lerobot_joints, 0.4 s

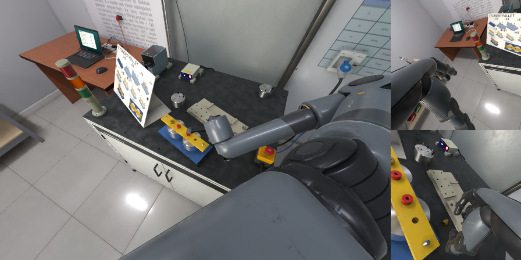R joints 28 85 -73 143 14 -84 122, 407 -274 126, 2 -1 -100, 78 -63 2, 17, tips 17 23 109, 26 69 109, 6 44 75, -13 40 66. L joints -1 92 48 120 97 -98 32, 429 392 552, 0 0 -100, -100 0 0, 96, tips 17 13 122, 29 -106 123, 6 -107 125, -18 -107 121. Torso joints 809. Base. Head -28 54. Camera 114 -35 674, 51 -28 -81, -48 -88 0
{"right_j1.pos": 27.8, "right_j2.pos": 85.4, "right_j3.pos": -72.8, "right_j4.pos": 143.0, "right_j5.pos": 13.9, "right_j6.pos": -83.8, "right_j7.pos": 121.5, "right_grip.pos": 18, "right_thumb_x.pos": 17.2, "right_thumb_y.pos": 23.1, "right_thumb_z.pos": 108.5, "right_index_x.pos": 26.0, "right_index_y.pos": 69.5, "right_index_z.pos": 109.4, "right_middle_x.pos": 5.6, "right_middle_y.pos": 43.9, "right_middle_z.pos": 74.6, "right_ring_x.pos": -13.1, "right_ring_y.pos": 40.1, "right_ring_z.pos": 66.4, "left_j1.pos": -0.6, "left_j2.pos": 92.1, "left_j3.pos": 48.1, "left_j4.pos": 120.5, "left_j5.pos": 96.9, "left_j6.pos": -98.1, "left_j7.pos": 32.2, "left_grip.pos": 100, "left_thumb_x.pos": 16.9, "left_thumb_y.pos": 12.7, "left_thumb_z.pos": 121.9, "left_index_x.pos": 29.1, "left_index_y.pos": -106.0, "left_index_z.pos": 123.5, "left_middle_x.pos": 5.6, "left_middle_y.pos": -106.9, "left_middle_z.pos": 124.6, "left_ring_x.pos": -18.0, "left_ring_y.pos": -107.0, "left_ring_z.pos": 121.0, "t1.pos": 809.0, "forward.pos": 0.0, "left.pos": 0.0, "turn_left.pos": 0.0, "pan.pos": -28.4, "tilt.pos": 54.3}

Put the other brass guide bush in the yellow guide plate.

{"right_j1.pos": 27.2, "right_j2.pos": 89.0, "right_j3.pos": -71.4, "right_j4.pos": 141.3, "right_j5.pos": 15.1, "right_j6.pos": -78.8, "right_j7.pos": 120.5, "right_grip.pos": 20, "right_thumb_x.pos": 17.2, "right_thumb_y.pos": 21.5, "right_thumb_z.pos": 107.2, "right_index_x.pos": 25.8, "right_index_y.pos": 71.1, "right_index_z.pos": 109.3, "right_middle_x.pos": 5.6, "right_middle_y.pos": 43.9, "right_middle_z.pos": 74.8, "right_ring_x.pos": -13.2, "right_ring_y.pos": 40.2, "right_ring_z.pos": 66.6, "left_j1.pos": -0.7, "left_j2.pos": 92.1, "left_j3.pos": 48.1, "left_j4.pos": 120.5, "left_j5.pos": 96.9, "left_j6.pos": -98.1, "left_j7.pos": 32.2, "left_grip.pos": 100, "left_thumb_x.pos": 16.9, "left_thumb_y.pos": 12.7, "left_thumb_z.pos": 121.9, "left_index_x.pos": 29.1, "left_index_y.pos": -106.0, "left_index_z.pos": 123.5, "left_middle_x.pos": 5.6, "left_middle_y.pos": -106.9, "left_middle_z.pos": 124.6, "left_ring_x.pos": -18.0, "left_ring_y.pos": -107.0, "left_ring_z.pos": 121.0, "t1.pos": 809.0, "forward.pos": 0.0, "left.pos": 0.0, "turn_left.pos": 0.0, "pan.pos": -28.4, "tilt.pos": 54.3}
